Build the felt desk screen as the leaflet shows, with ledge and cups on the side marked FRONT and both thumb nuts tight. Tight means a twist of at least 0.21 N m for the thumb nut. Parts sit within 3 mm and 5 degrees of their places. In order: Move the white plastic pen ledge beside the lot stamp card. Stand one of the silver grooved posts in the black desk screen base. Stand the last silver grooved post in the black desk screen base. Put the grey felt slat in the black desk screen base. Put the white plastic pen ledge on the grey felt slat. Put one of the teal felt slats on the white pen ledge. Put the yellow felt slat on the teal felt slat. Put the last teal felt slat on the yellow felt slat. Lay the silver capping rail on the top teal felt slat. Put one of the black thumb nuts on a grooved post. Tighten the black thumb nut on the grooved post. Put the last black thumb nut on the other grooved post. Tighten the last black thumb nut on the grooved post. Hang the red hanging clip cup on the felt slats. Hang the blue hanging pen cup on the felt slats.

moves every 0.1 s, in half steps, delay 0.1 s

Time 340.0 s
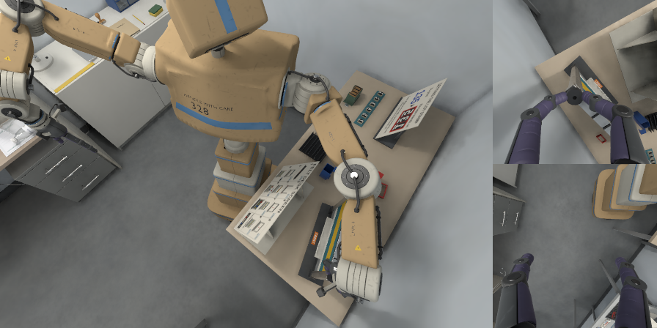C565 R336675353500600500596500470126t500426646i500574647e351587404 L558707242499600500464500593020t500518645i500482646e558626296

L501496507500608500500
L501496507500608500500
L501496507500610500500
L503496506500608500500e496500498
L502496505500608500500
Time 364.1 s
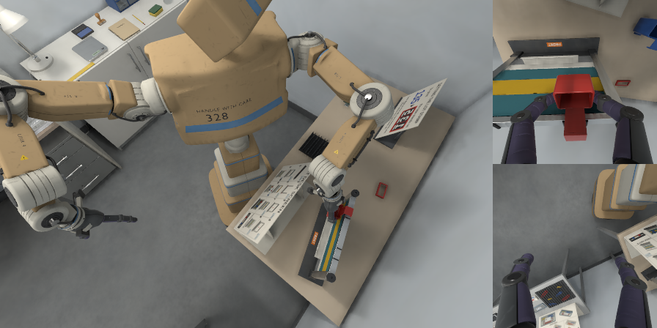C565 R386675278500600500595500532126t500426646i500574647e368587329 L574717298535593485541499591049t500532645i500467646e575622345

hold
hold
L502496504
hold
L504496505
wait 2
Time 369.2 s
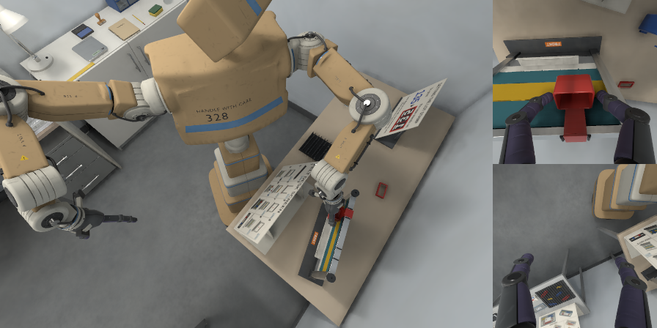C565 R386675278500600500595500532126t500426646i500574647e368587329 L575722297534593484542500591075t500546646i500455646e576626345

hold
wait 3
L502478504t500487500i500512500
L502456504
L500440504t500488500i500512500
L501438511503502501500t500497500i500505500
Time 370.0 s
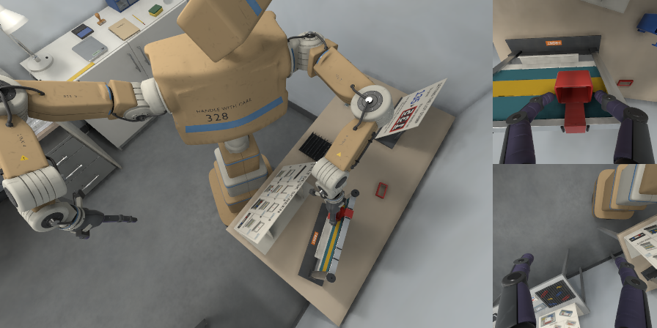C565 R386675278500600500595500532126t500426646i500574647e368587329 L575716297534593484542500591055t500535646i500464647e577621346

L500454527508512503500t500486497i500522495
L499476545515524504500t500495499i500508498
L501492557517530503500t500481495i500526492
L504502558515532504500t500505502i500492503
L508508554513534505500t500507502i500490503
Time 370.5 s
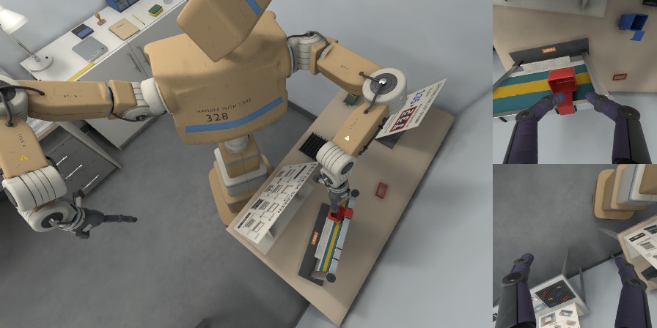C565 R386675278500600500595500532126t500426646i500574647e368587329 L575709307530595487558493581019t500520643i500484642e584615352

L514514551512536506500
L519518544507536505500
L524522542503536505500
L525524539501538506500
L525522539501536506500e549524547
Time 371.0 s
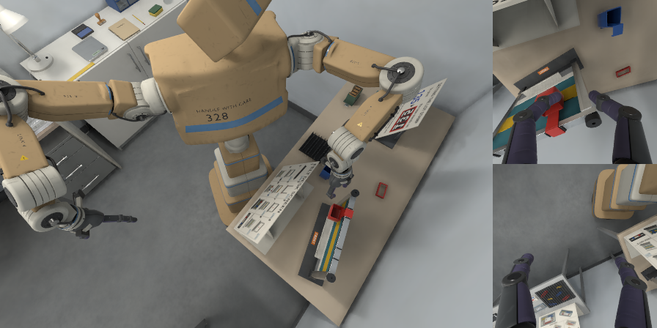C565 R386675278500600500595500532126t500426646i500574647e368587329 L578713318522596486580491560043t500530646i500470646e594616360

L524522537503536505500e549524552
L527522538503538505500e547526555
L525522539500538504500e545534561
L524522537498536505500e543536566
L525522539498538505500e537528567
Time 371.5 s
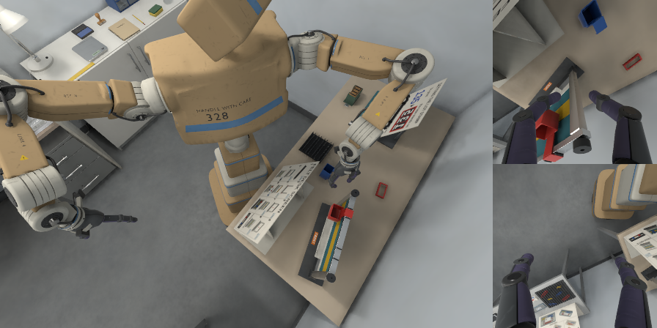C565 R386675278500600500595500532126t500426646i500574647e368587329 L585720328510598481597495526044t500530646i500470646e609625378

L524520537497538504500e530526568
L524522537496536502500e527532569
L524522537495536503500
L524522535495538503500
L523524538495538504500
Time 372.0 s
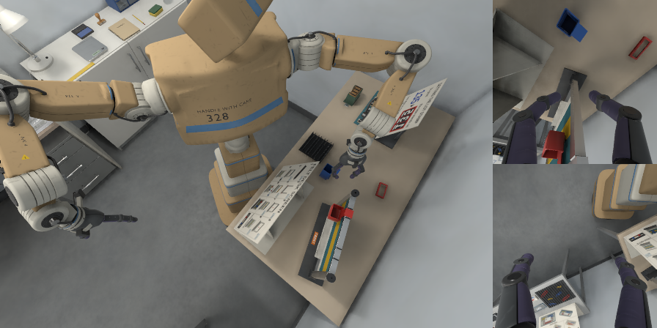C565 R386675278500600500595500532126t500426646i500574647e368588329 L592727337500597476600498492044t500530646i500470646e616632397

L523522538495538504500
L521524539493536503500
L515526540489536505500
L510530540486534507500
L505532542483534510500
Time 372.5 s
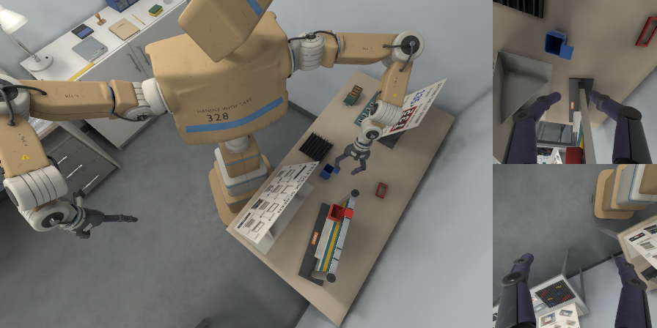C565 R386675278500600500595500532126t500426646i500574647e368588329 L597734347487595472591500459044t500530646i500470646e617637413

L501532539483530510500
L501526535484526508500
L500520527486520507500
L498512519489514505500
L499506512495508503500
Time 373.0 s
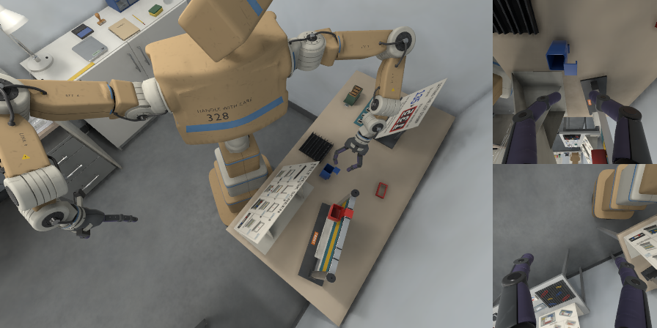C565 R386675279500600500595500532126t500426646i500574647e368588329 L597742356472589464579500438044t500530646i500470646e616639421

hold
hold
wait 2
L498498501
L496498500
L496498500
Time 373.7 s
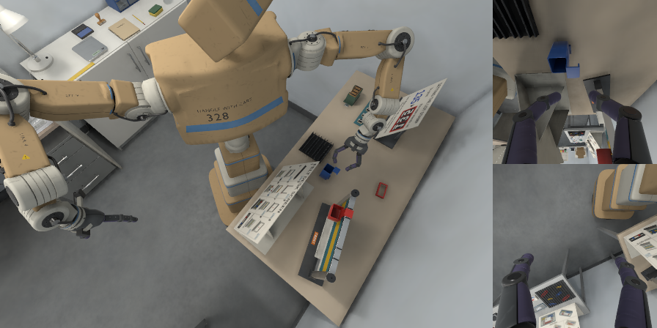C565 R386675278500600500595500532126t500426646i500574647e368588329 L597743356470588463577500437044t500530646i500470646e616639421

hold
hold
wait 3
L498518501
L496538502
L496546502e500524471
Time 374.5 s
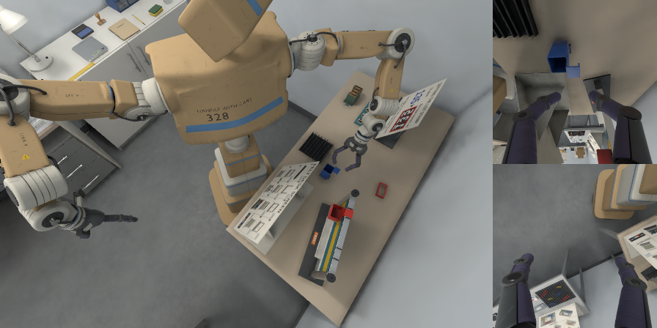C565 R386675279500600500595500532126t500426646i500574647e368588329 L596746356470588463577500437044t500530646i500470646e617641417

L497542504e499526479
L497538504e498526481
L499534503e497526484
L499528503e497522484
L498518501e498514486
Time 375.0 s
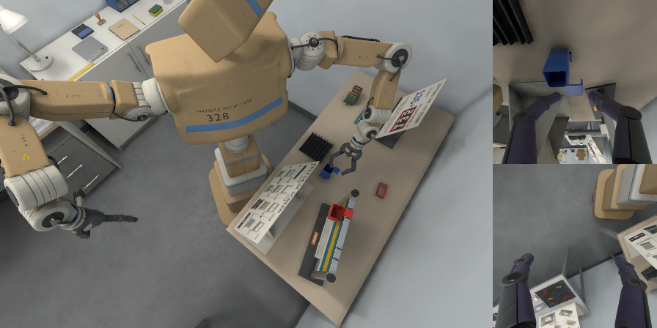C565 R386675279500600500595500532126t500426646i500574647e368588329 L596757356470588464577500436044t500530646i500470646e616648412

L498506501e498508496
L499500503e499504498
hold
hold
hold
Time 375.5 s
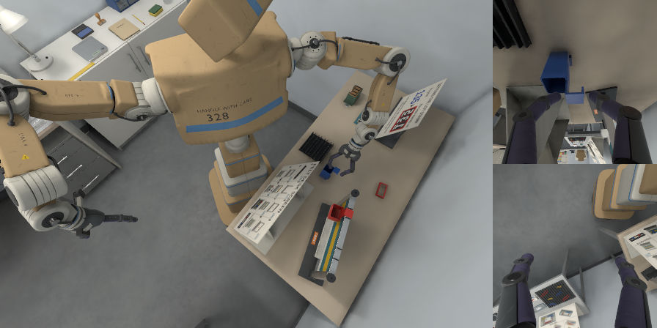C565 R386675279500600500595500532126t500426646i500574647e368587329 L596759356470588463577500437044t500530646i500470646e616648412

hold
hold
Lt500495500i500505500
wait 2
Lt500495500i500505500
Li500505500
Lt500496500
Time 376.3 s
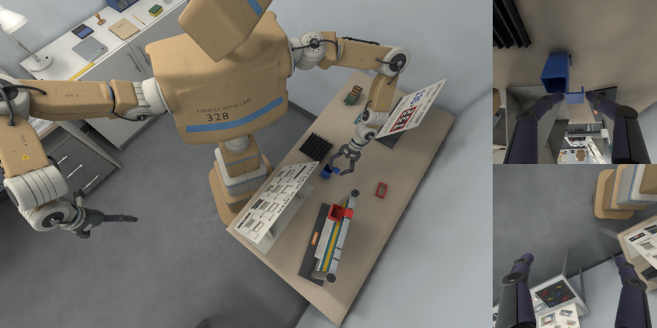C565 R386675278500600500595500532126t500426646i500574647e368588329 L596759356470588463577500437031t500524646i500476646e616648412

Lt500496500i500505500
Lt500496500i500505500
Lt500499500i500501500
Lt500488495i500519492
Lt500475488i500536481
Lt500467481i500546469
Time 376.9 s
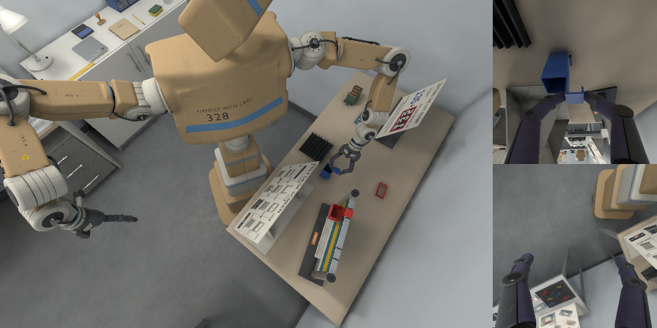C565 R386675278500600500595500532126t500426646i500574647e368588329 L596759356470588463577500437022t500519645i500481646e616648412

Lt500468482i500545471
hold
Lt500469483i500545471
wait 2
L498478501
L496458497
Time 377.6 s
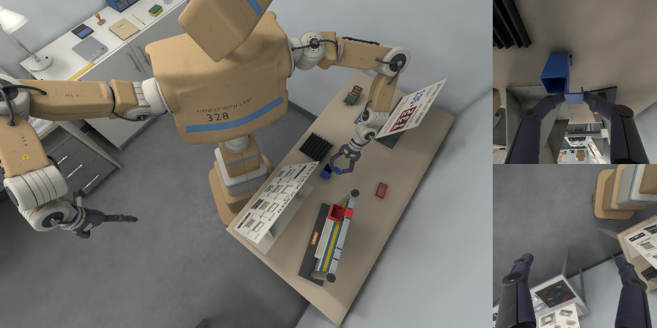C565 R386675278500600500595500532126t500426646i500574647e368588329 L596758356470588464577500437020t500518645i500481646e616648413

L490442489
L480436476500498500500
L467428458500496500500
L456420446502496499500
L454416440502496499500
